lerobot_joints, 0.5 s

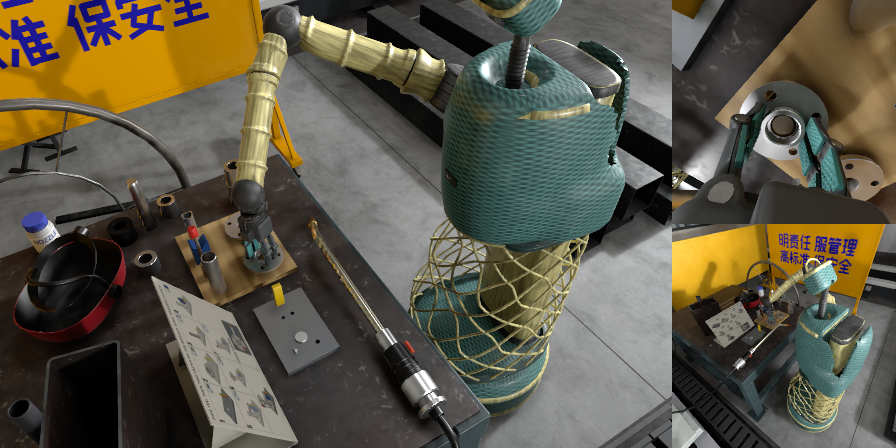R joints 118 29 41 104 -71 -54 21, 731 -142 57, 0 0 -100, 60 -80 0, 57. Torso joints 607. Base. Camera 852 953 1226, -22 -67 -71, -93 37 -6
{"j1.pos": 117.5, "j2.pos": 29.4, "j3.pos": 41.5, "j4.pos": 104.4, "j5.pos": -70.9, "j6.pos": -53.5, "j7.pos": 21.3, "grip.pos": 51, "t1.pos": 607.3, "forward.pos": 0.0, "left.pos": 0.0, "turn_left.pos": 0.0}

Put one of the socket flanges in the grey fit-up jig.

{"j1.pos": 121.7, "j2.pos": 27.8, "j3.pos": 44.5, "j4.pos": 105.3, "j5.pos": -67.1, "j6.pos": -57.3, "j7.pos": 25.4, "grip.pos": 42, "t1.pos": 608.6, "forward.pos": 0.0, "left.pos": 0.0, "turn_left.pos": 0.0}
